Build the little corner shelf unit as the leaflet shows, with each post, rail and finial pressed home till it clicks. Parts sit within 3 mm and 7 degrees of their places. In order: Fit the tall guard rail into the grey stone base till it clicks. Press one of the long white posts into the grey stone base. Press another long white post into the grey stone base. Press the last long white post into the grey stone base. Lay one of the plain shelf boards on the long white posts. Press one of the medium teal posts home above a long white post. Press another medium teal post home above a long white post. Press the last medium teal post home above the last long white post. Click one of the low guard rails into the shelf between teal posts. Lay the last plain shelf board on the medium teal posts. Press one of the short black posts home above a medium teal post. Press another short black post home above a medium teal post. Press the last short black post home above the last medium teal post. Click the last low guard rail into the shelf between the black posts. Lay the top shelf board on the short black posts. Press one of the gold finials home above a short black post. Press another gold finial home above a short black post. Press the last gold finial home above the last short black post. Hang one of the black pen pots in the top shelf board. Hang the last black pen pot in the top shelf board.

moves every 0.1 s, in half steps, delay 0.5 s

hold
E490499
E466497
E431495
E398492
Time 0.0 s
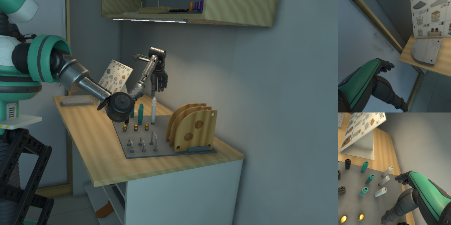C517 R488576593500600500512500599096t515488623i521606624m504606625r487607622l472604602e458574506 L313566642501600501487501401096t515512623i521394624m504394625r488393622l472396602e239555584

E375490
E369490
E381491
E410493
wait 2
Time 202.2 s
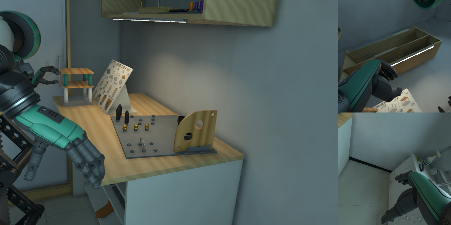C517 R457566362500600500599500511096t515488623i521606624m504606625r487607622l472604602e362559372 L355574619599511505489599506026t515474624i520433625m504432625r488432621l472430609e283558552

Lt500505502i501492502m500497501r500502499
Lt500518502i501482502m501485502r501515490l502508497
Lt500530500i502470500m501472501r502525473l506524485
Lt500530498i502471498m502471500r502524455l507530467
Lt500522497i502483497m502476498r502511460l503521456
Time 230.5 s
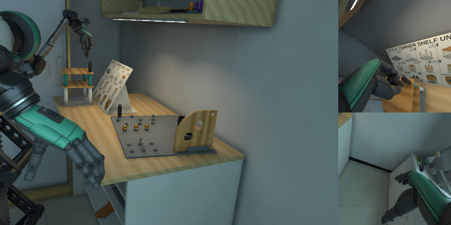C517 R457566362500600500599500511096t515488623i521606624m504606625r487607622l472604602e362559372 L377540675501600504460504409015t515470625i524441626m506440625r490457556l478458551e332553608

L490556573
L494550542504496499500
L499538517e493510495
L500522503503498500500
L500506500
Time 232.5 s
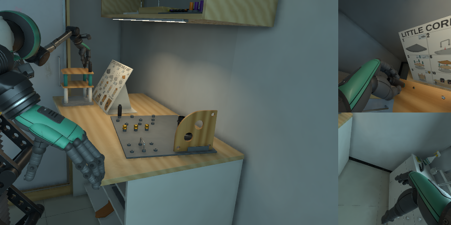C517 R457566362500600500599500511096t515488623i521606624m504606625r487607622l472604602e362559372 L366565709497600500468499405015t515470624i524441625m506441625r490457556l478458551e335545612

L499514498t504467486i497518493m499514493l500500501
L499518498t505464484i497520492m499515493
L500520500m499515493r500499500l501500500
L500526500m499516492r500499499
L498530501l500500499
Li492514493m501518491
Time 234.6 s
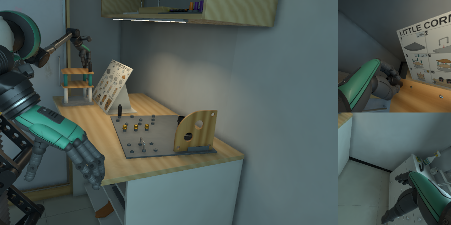C517 R457566362500600500599500511096t515488623i521606624m504606625r487607622l472604602e362559372 L367567708497600500468499405011t513467623i525446625m506438625r490457556l478458551e335546611

Lt500501500
Lt500501500i500498500m500498500
L500500500t500501500i500498500m500498500
Lt501504500i500493500m500495500r500501501l500501501
Lt502510500i499484500m500490500r500500503l500500503
Lt502508500i499487500m500493500r500501504l500501504
Lt501504500i499492500r500503504l501503504
Li499498500r500502505l501502505
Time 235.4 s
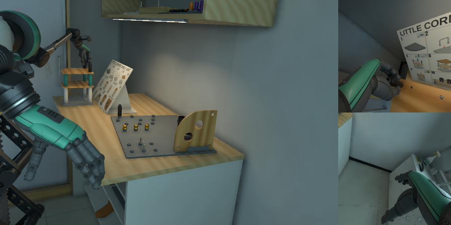C517 R457566362500600500599500511096t515488623i521606624m504606625r487607622l472604602e362559372 L367567709497600501468500405017t513472624i526443625m506436626r490457556l478458551e335546611

L500488500r500500504l501500503
L500464500r500500504l500499503
L506436492l500500502
L516416478500504500500t501499500
L532416458500508500500r500500501
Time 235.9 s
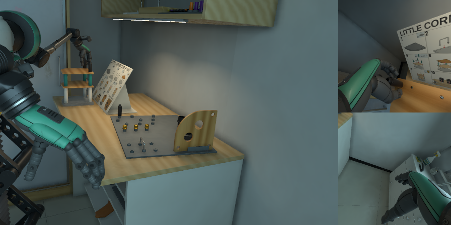C517 R457566362500600500599500511096t515488623i521606624m504606625r487607622l472604602e362559372 L367567709497600500468500405037t514479624i524428625m506428626r490460561l478461556e335546611

L550432435500512500500l501500500
L562456419500514500500e492516494
L569474412499516498500
L572492410497518500500
L572510410497518497500
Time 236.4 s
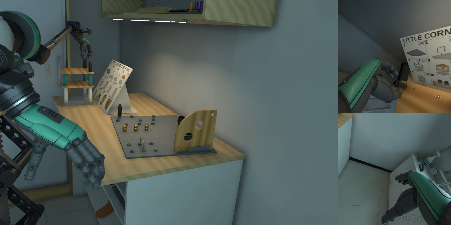C517 R457566362500600500599500511096t515488623i521606624m504606625r487607622l472604602e362559372 L370552705498600501466500406036t515479624i524428625m506428626r490460566l478461560e336542613

L572526410499518498500
L571536411499518498500
L571540411497516500500
L569542412496516498500
L569542412499516498500e497528484
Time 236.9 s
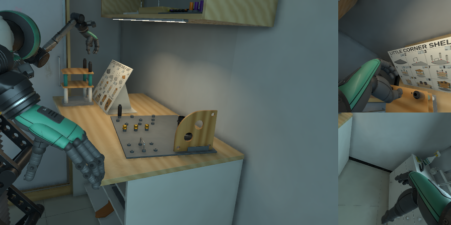C517 R457566362500600499599500511096t515488623i521606624m504606625r487607622l472604602e362559372 L387546684498600502454501411036t515479624i524428625m506428626r490460566l479461559e334548610

L569542412499518498500e497524487
L569542412499518498500e499520487
L569540412497516497500
L568544414499516498500
L563552418499516498500
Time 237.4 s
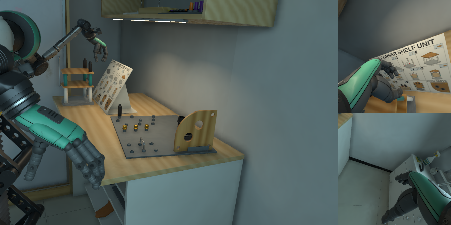C517 R457566362500600500599500511096t515488623i521606624m504606625r487607622l472604602e362559372 L404555662500600503442502419036t515479624i524428625m506428626r490460566l479461559e334557605

L562558422499516498500
L559568427499514498500
L554576431499512498500
L552582435500512497500
L548582439500512497500
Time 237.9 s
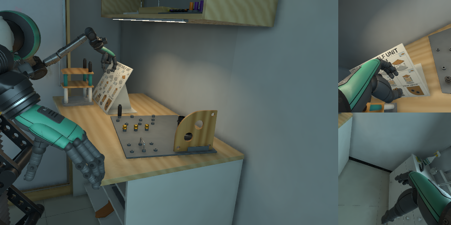C517 R457566362500600500599500511096t515488623i521606624m504606625r487607622l472604602e362559372 L422565641501600503431502428036t515479624i524428625m506428626r490460566l479461559e335561603

L543582446499510498500
L532572458499508498500e504514489
L520560474
L508538491
L502518499
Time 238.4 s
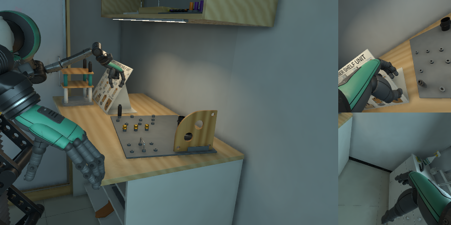C517 R457566362500600500599500511096t515488623i521606624m504606625r487607622l472604602e362559372 L436584623502600503423503436036t515479624i524428625m506428626r490460566l479461559e337566599

hold
hold
hold
L498518501t500498500m500502499
L497538503t500494499i500502500m500504499r500500499l500500499
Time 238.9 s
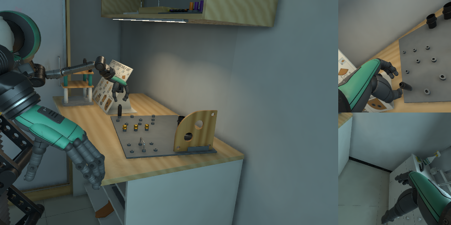C517 R457566362500600500599500511096t515488623i521606624m504606625r487607622l472604602e362559372 L441597617502600502421503439036t515479624i524428625m506428626r490460566l479461559e337569597

L497556503t500499500i500501500m500501500r499500500l500501500
L500558503t500496500i500503500m500503500r500500499l500500499
L500552500t500502500i500501500m500499500r500500501l500500501
L500542500t500501500
L500524500502500499500i500499500
hold
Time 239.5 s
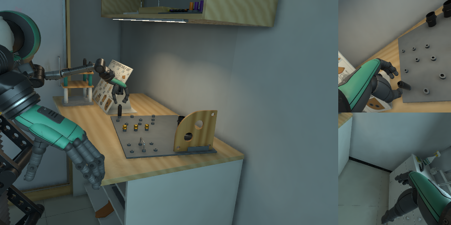C517 R457566362500600500599500511096t515488623i521606624m504606625r487607622l472604602e362559372 L440602617502600502421503439031t515475624i524429625m506430625r490460566l479461559e336571595

L499500498
Lt500498500i500502500m500502500
Lt500496500i500504500m500504500
Li500504500m500504500
Lt500497500i500504500m500504500
